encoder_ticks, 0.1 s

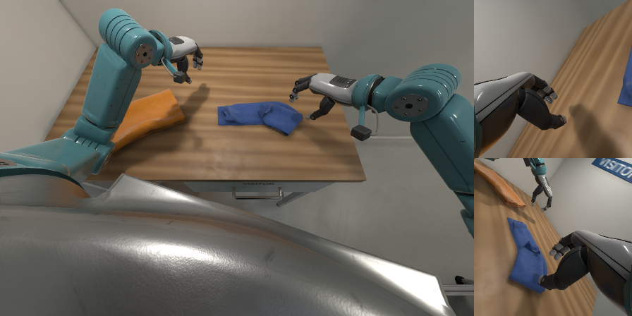R joints 57 41 -49 118 62 -58 4, 495 -64 938, 16 25 -95, 52 80 30, 50, tips 15 15 124, 21 79 125, 4 80 125. L joints 32 37 -11 126 28 -87 19, 533 281 938, 23 7 -97, -96 15 -22, 40, tips 15 -20 124, 21 -74 125, 4 -75 125. Torso joints 253. Base. Camera 147 18 1284, 39 12 -91, 30 -96 0
2694,2512,1496,3394,2751,1389,2094,50,15,15,124,21,79,125,4,80,125,2415,2472,1925,3481,2364,1058,2260,40,15,-20,124,21,-74,125,4,-75,125,253,0,0,2048

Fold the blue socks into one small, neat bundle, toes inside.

2676,2522,1493,3395,2747,1405,2083,50,15,15,124,21,79,125,4,80,125,2416,2472,1925,3481,2364,1058,2261,40,15,-20,125,21,-75,125,4,-74,125,253,0,0,2048
